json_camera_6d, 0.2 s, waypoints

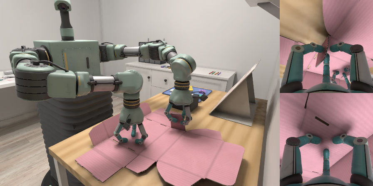R -31 188 651, -1 94 33, -79 -21 58, 35, tips 0 -25 133, 22 13 133, -23 13 133. L 168 125 699, 0 96 27, 37 25 -89, 18, tips 0 19 132, 14 -8 133, -14 -8 133. Base. Camera 396, 1 -94 -33
{"right": {"position": [-0.031, 0.188, 0.651], "rotation": [-0.614, 0.258, -0.746, -0.790, -0.206, 0.578], "gripper": 0.035, "thumb": [0.000, -0.025, 0.133], "index": [0.022, 0.013, 0.133], "middle": [-0.023, 0.013, 0.133]}, "left": {"position": [0.168, 0.125, 0.699], "rotation": [0.927, -0.105, 0.359, 0.374, 0.252, -0.892], "gripper": 0.018, "thumb": [0.000, 0.019, 0.132], "index": [0.014, -0.008, 0.133], "middle": [-0.014, -0.008, 0.133]}, "base": [0.000, 0.000, 0.000]}

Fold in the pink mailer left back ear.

{"right": {"position": [-0.033, 0.201, 0.655], "rotation": [-0.613, 0.253, -0.749, -0.790, -0.207, 0.577], "gripper": 0.045, "thumb": [0.000, -0.025, 0.133], "index": [0.029, 0.017, 0.139], "middle": [-0.027, 0.016, 0.138]}, "left": {"position": [0.169, 0.126, 0.699], "rotation": [0.930, -0.107, 0.352, 0.367, 0.253, -0.895], "gripper": 0.005, "thumb": [0.000, 0.016, 0.131], "index": [0.009, -0.005, 0.129], "middle": [-0.009, -0.005, 0.129]}, "base": [0.000, 0.000, 0.000]}
